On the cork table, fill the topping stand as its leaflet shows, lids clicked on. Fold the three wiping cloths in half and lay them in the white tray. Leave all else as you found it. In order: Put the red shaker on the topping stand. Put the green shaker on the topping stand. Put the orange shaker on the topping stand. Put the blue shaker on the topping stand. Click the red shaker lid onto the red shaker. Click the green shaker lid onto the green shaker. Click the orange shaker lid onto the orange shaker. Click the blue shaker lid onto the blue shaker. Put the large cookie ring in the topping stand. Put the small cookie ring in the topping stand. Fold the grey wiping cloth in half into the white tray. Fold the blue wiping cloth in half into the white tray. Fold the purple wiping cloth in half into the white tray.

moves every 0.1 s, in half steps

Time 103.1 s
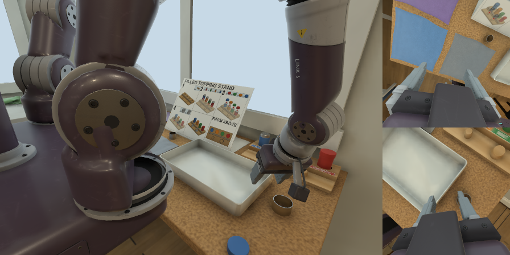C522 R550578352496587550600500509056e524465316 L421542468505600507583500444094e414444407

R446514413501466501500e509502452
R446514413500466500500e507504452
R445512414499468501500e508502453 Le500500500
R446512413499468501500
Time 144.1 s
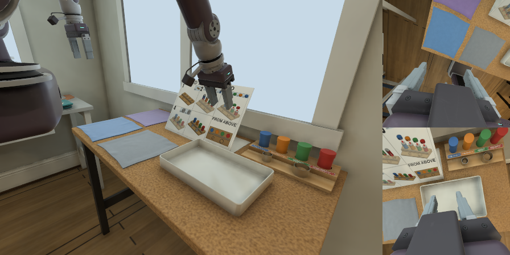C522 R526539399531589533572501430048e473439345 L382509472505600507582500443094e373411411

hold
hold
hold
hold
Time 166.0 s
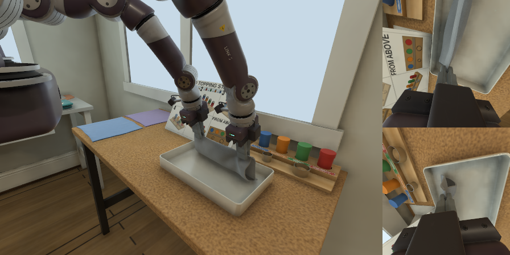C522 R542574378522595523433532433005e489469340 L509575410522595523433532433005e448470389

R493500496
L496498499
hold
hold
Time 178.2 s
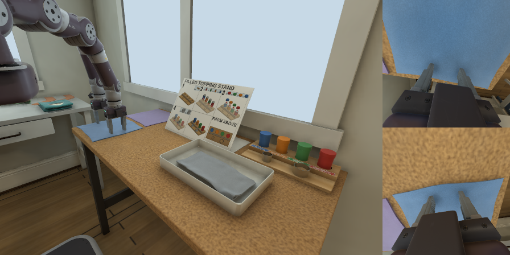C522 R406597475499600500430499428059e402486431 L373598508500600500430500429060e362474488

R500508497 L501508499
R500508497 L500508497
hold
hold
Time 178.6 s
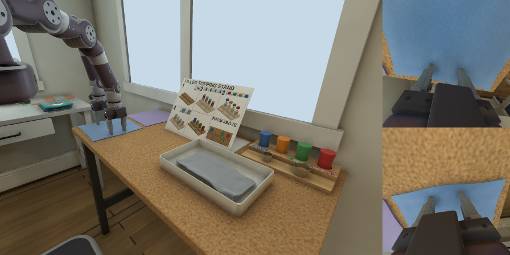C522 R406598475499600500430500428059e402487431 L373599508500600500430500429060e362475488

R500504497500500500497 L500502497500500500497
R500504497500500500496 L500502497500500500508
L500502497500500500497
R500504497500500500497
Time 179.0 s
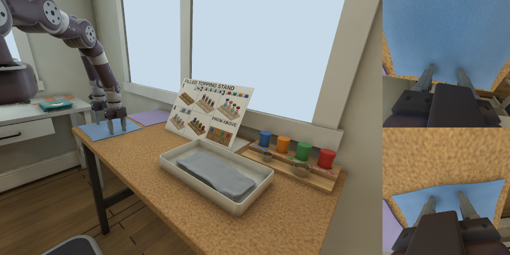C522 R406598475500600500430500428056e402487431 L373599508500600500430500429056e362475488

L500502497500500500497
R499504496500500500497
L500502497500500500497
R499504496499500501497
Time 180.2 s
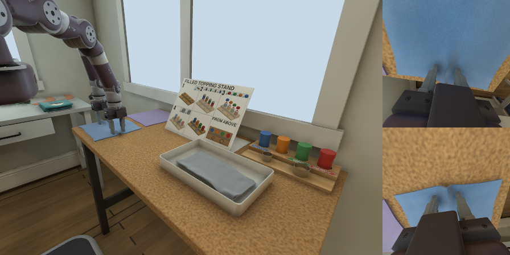C522 R406598475499600500430500429044e402487431 L373599508500600500430500429042e362476488

L500502497500500500497
R500504494500500500497
L500502497500500500497
R500504494499500501497
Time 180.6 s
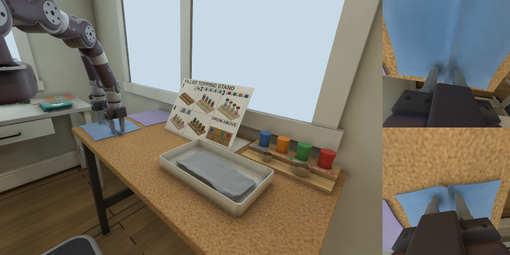C522 R406598475500600500430500429040e401487431 L373599508500600500430500429038e362476488

L500502497500500500497
R499504496500500500497
L500502497500500500497
R500504494500500500497
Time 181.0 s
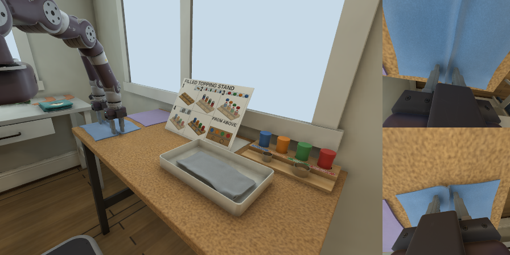C522 R406598475500600500430500429035e401487431 L373599508500600500430500429033e362476488

L499502499500500500497
R500504494499500501497
L500502497500500500497
R500504494500500500497
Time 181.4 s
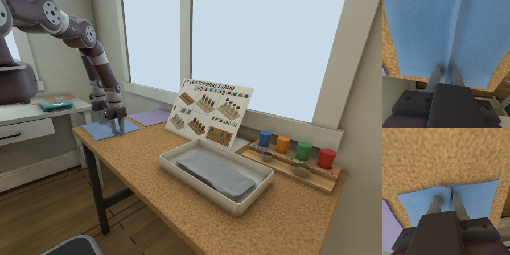C522 R406598475499600500430500429031e402487431 L373599508500600500430500429029e362476488

L500502497500500500497
R499504496499500499497
L500502497500500500497
R500504497500500500497
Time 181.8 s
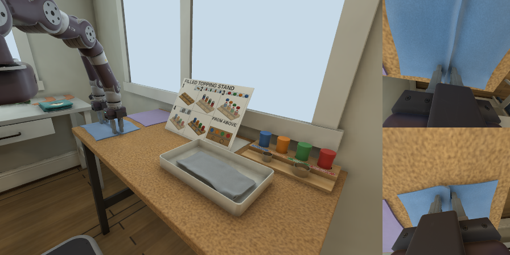C522 R406598475500600500430500429027e401487431 L373599508500600500430500428024e362476488

L499502496500500500497
R500504494499500501497
L500502497500502500497
R500504494500500500497
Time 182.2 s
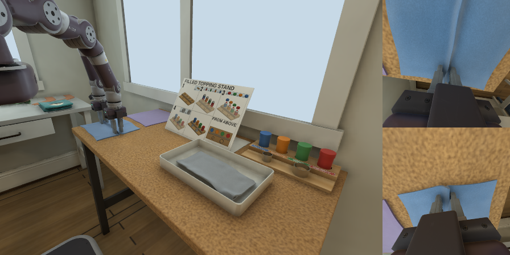C522 R406598475500600500430499429023e402487431 L373599508500600500430500429020e362476488

L500502497500500500497
R499504496500500500497
L499502496500500500497
R500504494500500500497
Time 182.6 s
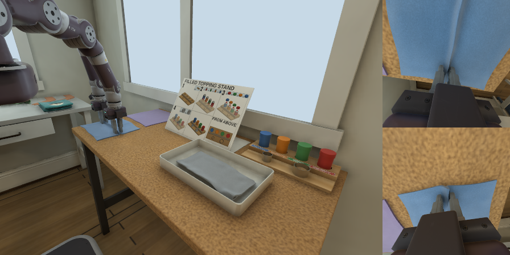C522 R406598475500600500430500429019e401487431 L373599508500600500430500429015e362476488

L500502497500500500497
R500504494499498501497
L500502497500500500497
R501504496500500500497
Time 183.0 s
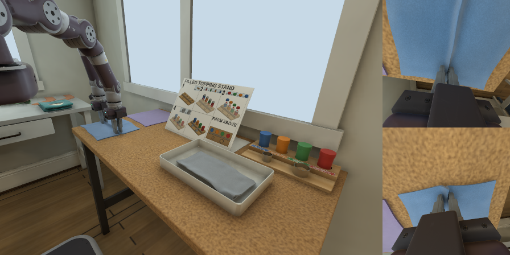C522 R406598475499600500430500428015e402487431 L373599508501600500430500429011e362476488

L500502497500500500497
R499504496500500500497
hold
R499504496500500500497
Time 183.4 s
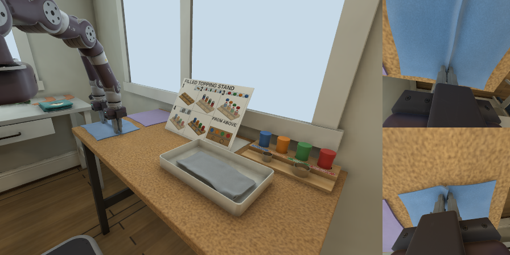C522 R406598475500600500430500428011e401487431 L373599508501600500430500429007e362476488

hold
hold
hold
hold
R500504494499500501497 L499502496500500500497
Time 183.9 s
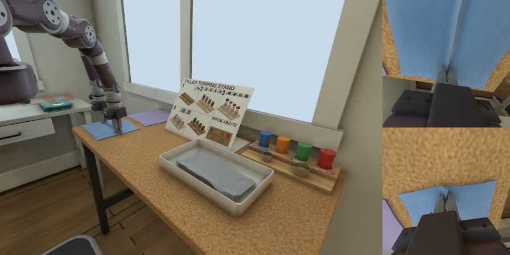C522 R406598475500600500430500428009e401487431 L373599508500600500430500429007e362476488

R500504494499500501504
R500504494499500501504
hold
hold
L500502497500500500504
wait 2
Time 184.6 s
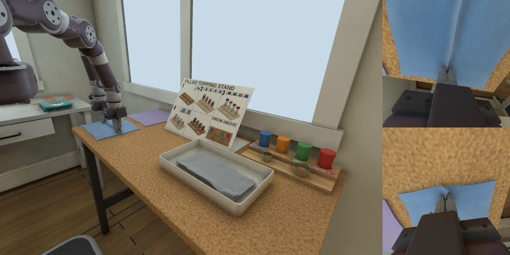C522 R406598475500600500430500428006e402487431 L373599508501600500430501429005e362475488

R500492494 L497488497
R500476494 L497472497
R499456496500500500504 L500454497
R499442496 L500440497500500503500
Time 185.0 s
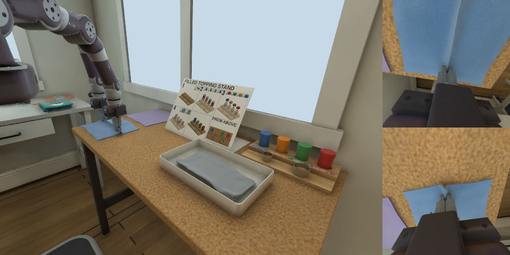C522 R406594475499600500430500428005e402482431 L373595509501600500430501429005e361471487

R500434497499502499504 L499434496
R501436496 L499436496
R503436497500500500500 L501436499500500500500
R504436499501500499500 L504436499501500499500
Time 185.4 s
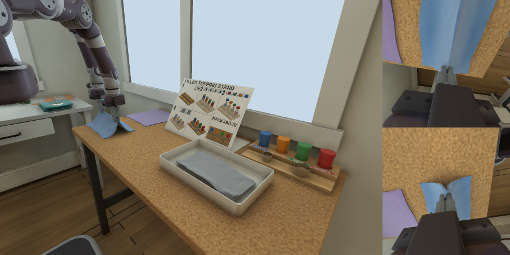C522 R406580475500600501430500429005e401470430 L373582508500600500430500429005e360459485

R510436499503500497500 L507436499503500497500
R511440497503500494500 L511438497503502497500
R516440499504500493500 L516438499504500496500
R517438497506500494500 L517438497506500494500
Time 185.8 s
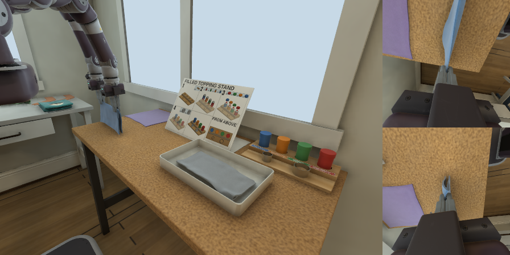C522 R409568475503600503430505429005e401459427 L376569509502600503430504429005e359448480

R518438499506500494500 L517438497507500493500
R518440499507500493500 L517440497507500493500
R516454499504500493500 L514452497506500494500
R511466497503500494500 L509466497504500496500
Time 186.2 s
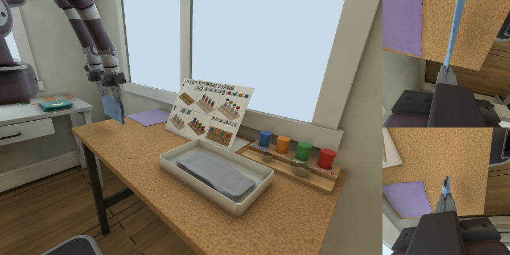C522 R412556476507599508430511429005e402449423 L379557508507599508430511429005e358438474

R506482497 L504482499
hold
hold
hold
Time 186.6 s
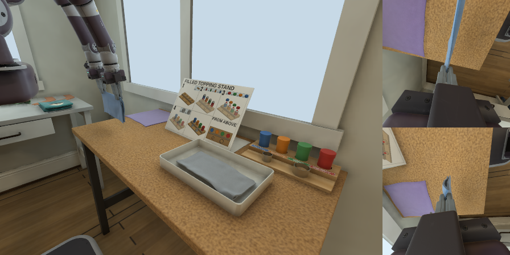C522 R413554476509599508430512429005e402448422 L379555509508599509430512429005e357437473

hold
hold
hold
L499498496
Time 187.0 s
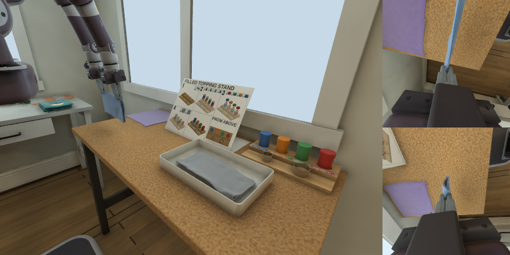C522 R413554476509599508430512429005e402448422 L379555509508599509430512429005e357437473

hold
L500498497
hold
hold
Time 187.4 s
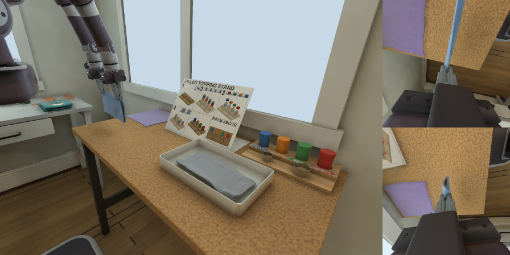C522 R413554476509599508430512429005e402448422 L379555508508599509430512429005e357437473

hold
hold
hold
hold
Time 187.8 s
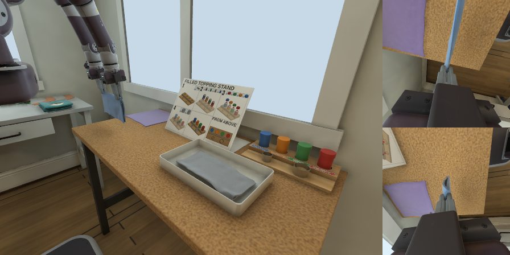C522 R413554476509599508430512429005e402448422 L379555508508599509430512429005e357437473

hold
hold
B500498500
B500489500
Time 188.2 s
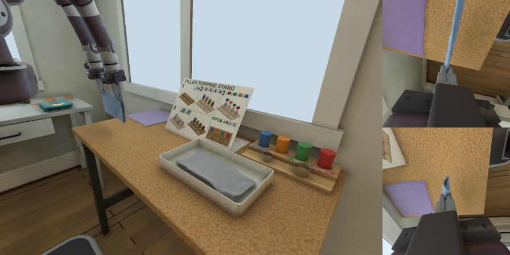C522 R413554475509599508430512429005e402448422 L380555508508599508430512429005e357437473

R500498494 B500476500
B501463500
B501452500
B501443500
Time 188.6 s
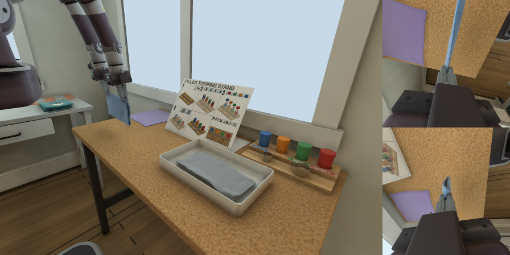C522 R425554463509599508430512429005e412447412 L392555497508599509430512429005e368436463

B500437500
B501434500
B501434500
L499498499 B501437500
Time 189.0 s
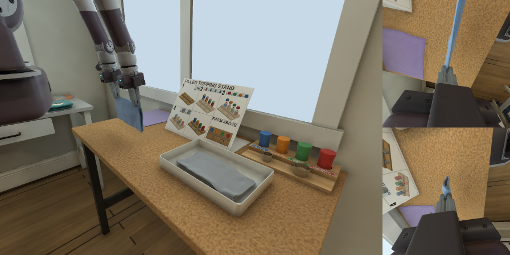C522 R445554445508599508430512429005e431447394 L411555478508599509430512429005e387437445

B500444500
B500452500
B500463500
B501476500
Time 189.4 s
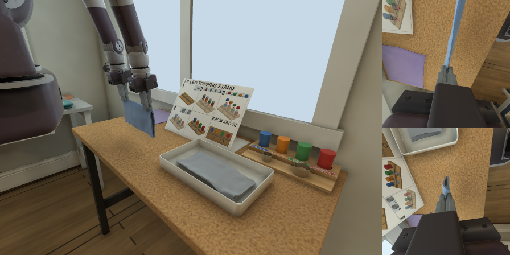C522 R458554431508599509430512429005e446447380 L425555464507599509430512429005e401437431

hold
hold
hold
hold
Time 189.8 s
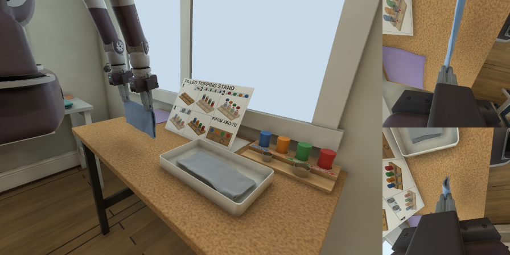C522 R458554432509599508431512429005e448447378 L425555465508599508430512429005e403437429

hold
hold
hold
hold
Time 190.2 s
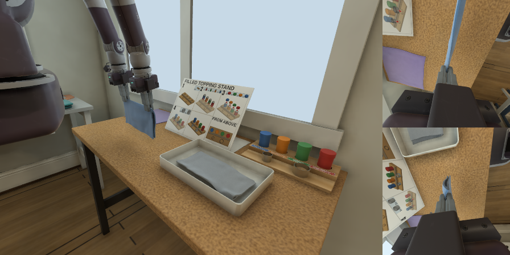C522 R459554431508599508430512429005e448447378 L426555464508599509430512429005e403437429

hold
hold
hold
R517498486 L517496486
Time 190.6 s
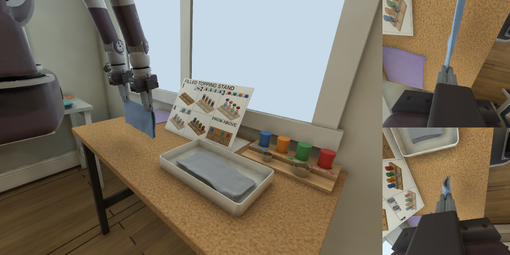C522 R459554431509599508431512429005e448447378 L425555464508599509430512429005e403437429

R534498478 L536496479
R554496470501500499500 L554496470501500499500
R566496464 L566496464503500497500
R571496459503500497500 L571496462
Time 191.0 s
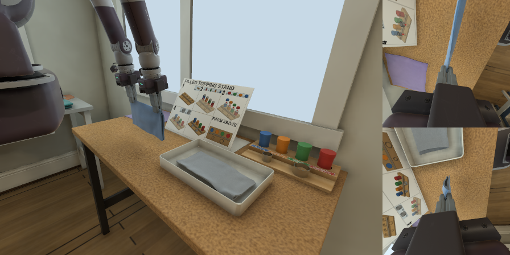C522 R470554425509599509431513429005e454445375 L437555458508599510430513429005e409437425

R571496462 L571496462
R571496462 L570496460501500496500
R571496462500500497500 L573496460
R570496460501500496500 L573496460
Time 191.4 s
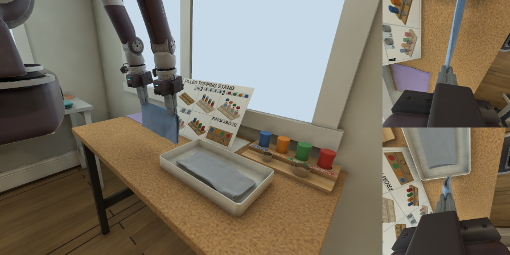C522 R485554417510599510431514429005e462443371 L452554450509599510430514430005e418438419

R570496460 L574496462503500497500
R571496462 L573496460
R571498462501502499500 L571496462501500496500
R571498462503502497500 L571496462501500496500
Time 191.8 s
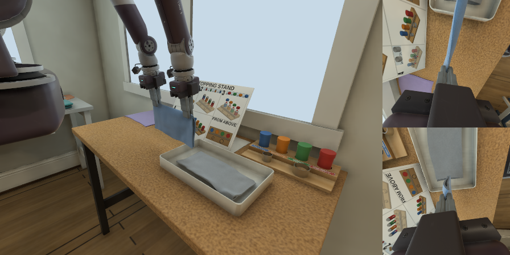C522 R500553409511599511431516430005e471442366 L467554442510599512431516430005e425440413

R570496460 L571496462
R570496460 L571496462503500497500
R571496462501500496500 L571496462
R571498462 L571498462501500496500
